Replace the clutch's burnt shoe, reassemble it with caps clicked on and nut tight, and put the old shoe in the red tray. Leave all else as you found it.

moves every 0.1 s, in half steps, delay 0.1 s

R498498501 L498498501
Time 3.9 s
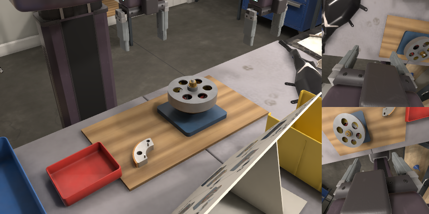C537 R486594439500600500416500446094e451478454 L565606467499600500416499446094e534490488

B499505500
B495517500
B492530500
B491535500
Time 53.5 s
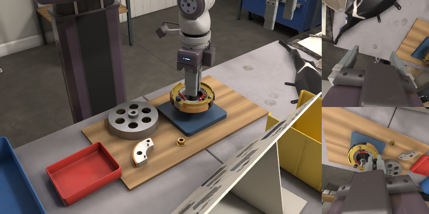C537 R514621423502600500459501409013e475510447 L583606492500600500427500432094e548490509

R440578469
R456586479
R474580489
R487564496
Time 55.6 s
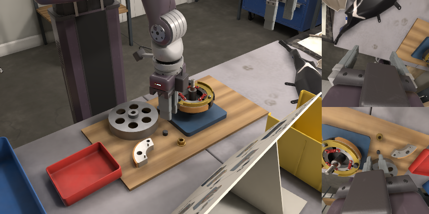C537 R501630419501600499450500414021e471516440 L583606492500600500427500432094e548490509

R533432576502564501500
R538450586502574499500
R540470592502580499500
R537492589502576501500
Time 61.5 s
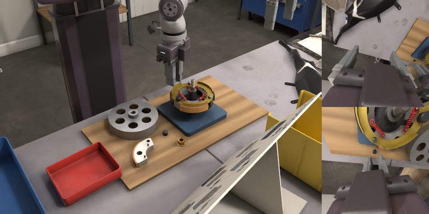C537 R506633460502600500441501419021e480512467 L583606493500600500427500432094e548490509

R500434442498430501500
R501456432498416501500
R501476423499406502500
R500496421499404502500
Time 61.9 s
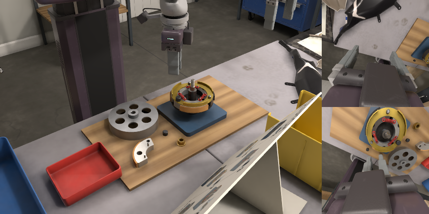C537 R506620449502600500485500401021e474501461 L583606493500600500427500432094e548490509

R499514423498408501500
R499524437498424499500
R499526460498448499500
R498520479498472499500
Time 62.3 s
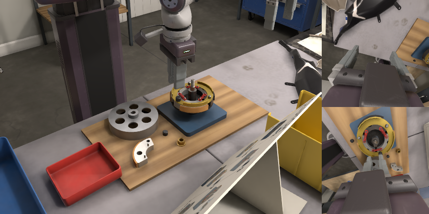C537 R506621433501600500548500412021e473505451 L583606492500600500427500432094e548490509

hold
R499500498498498499500
hold
hold
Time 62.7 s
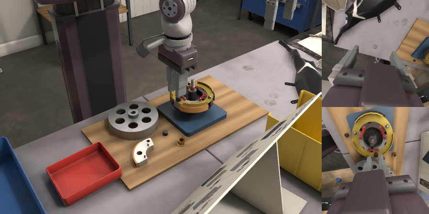C537 R506624431501600500559499419021e474508449 L583606493500600500427500432094e548490509

R494508498
R493518496
R495524496
R496522499
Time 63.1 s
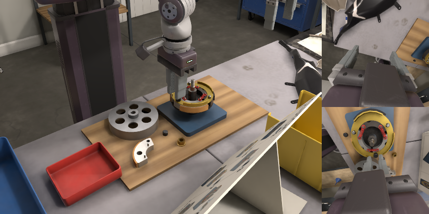C537 R506626430501600500559499419021e474510449 L583606493500600500427500432094e548490509

R498514501
hold
hold
R496498501500500500479
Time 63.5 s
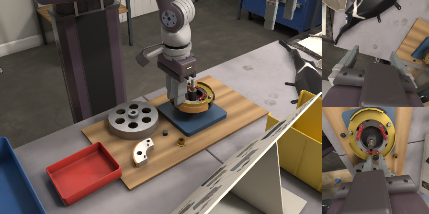C537 R506630430501600499559499419021e475513448 L583606492500600500427500432094e548490509

hold
R498498499
hold
hold
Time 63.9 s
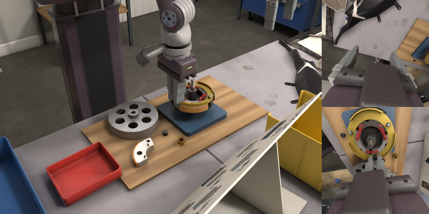C537 R506629430501600500558499419013e475513448 L583606492500600500427500432094e548490509

hold
R498486501
R495470503500502500500
R494456507500508500500
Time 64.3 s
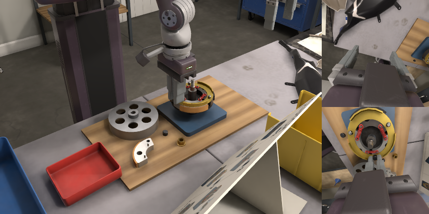C537 R506629430501600499559499419013e474512448 L583606492500600500427500432094e548490509

R489456516500520500500
R479470536500546500500
R467492557500572500500
R456520573502590499500
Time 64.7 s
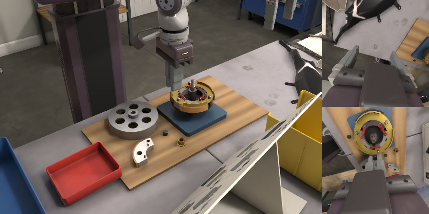C537 R504621434501600499543498410013e472504452 L583606493500600500427500432094e548490509

R455546577502598499500
R459570570502588499500
R466586555502570499500
R478584533501544498500
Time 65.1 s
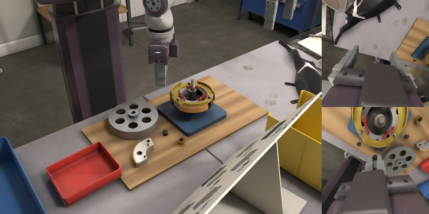C537 R496630449501600499479499402013e474507458 L583606493500600500427500432094e548490509

R487572515500522500500
R494550507
R497528503
R498512501
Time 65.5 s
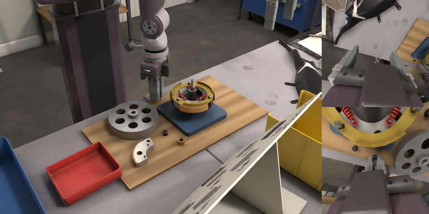C537 R493645453500600500459500409013e478520459 L583606492500600500427500432094e548490509

R498502499
hold
hold
R498500499501500498510
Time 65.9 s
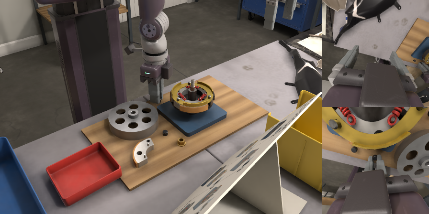C537 R493647453501600499459500409013e479522459 L583606493500600500427500432094e548490509

R498500499501500498508
R498500499500500500500
hold
R498496501
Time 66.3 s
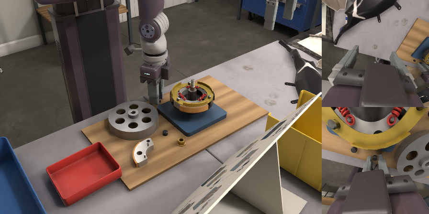C537 R493647453501600500459500409021e478522459 L583606492500600500427500432094e548490509

R498482501
R500464500500500500493
R504438495500496500500
R510418486500492500500
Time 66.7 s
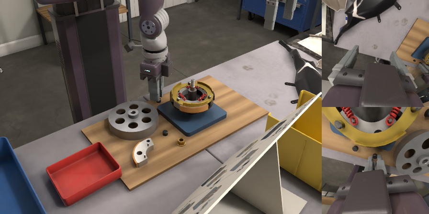C537 R493643453501600500459500409014e478518459 L583606493500600500427500432094e548490509

R523410471500486500500
R535414458500480500500
R547428443499472502500
R556444433499466502500
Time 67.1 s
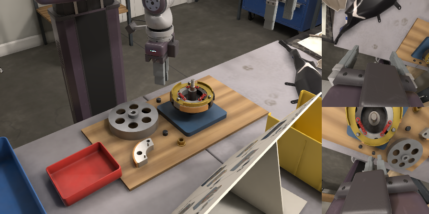C537 R498626448502600499468500405014e473504458 L583606493500600500427500432094e548490509

R563464424499462502500
R564482422500460500500
R557506431498464499500
R545524444498472499500
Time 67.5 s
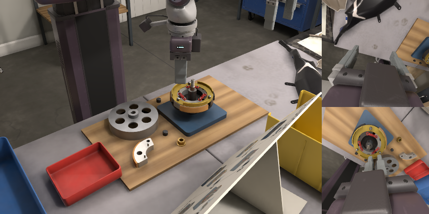C537 R511617433501600500495500400014e474504452 L583606492500600500427500432094e548490509

R529534464498482499500
R513532483499490498500
R504520495
hold
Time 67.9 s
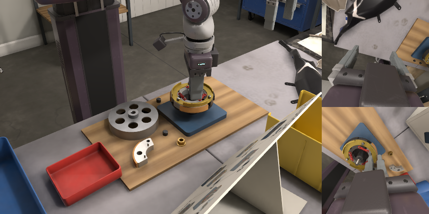C537 R518623424501600500510500400014e477514448 L583606492500600500427500432094e548490509

hold
hold
R498510501
R499520502500502500500
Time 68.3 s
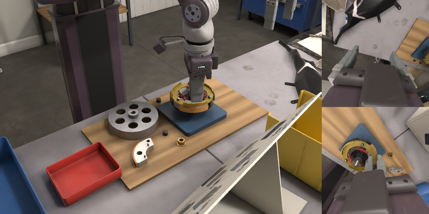C537 R518624424501600499510499400014e477515447 L583606493500600500427500432094e548490509

R499524502
R498522501
R496514501
hold
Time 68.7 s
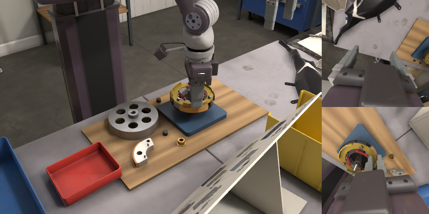C537 R518629424501600500509499400014e478519447 L583606492500600500427500432094e548490509

hold
R498496499500500500486
hold
R498498501
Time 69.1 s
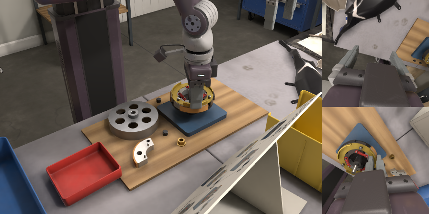C537 R518630424501600499509499400003e478520447 L583606493500600500427500432094e548490509

hold
hold
hold
R498486501
R498470501
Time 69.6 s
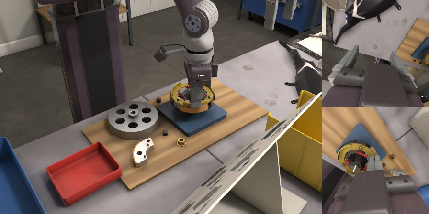C537 R518630424501600499509499400003e478520447 L583606492500600500427500432094e548490509

R499450504
R502434509
R512434524
R522444541
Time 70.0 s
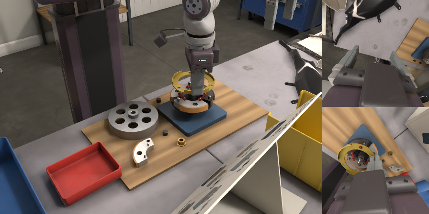C537 R519619426501600499509499400003e477512449 L583606493500600500427500432094e548490509

R534466564
R544486579
R546516586
R545538583
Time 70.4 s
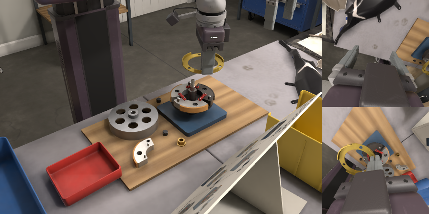C537 R527614440501600499509499400003e479507457 L583606493500600500427500432094e548490509

R539562574
R533578561
R522590546
R514594531
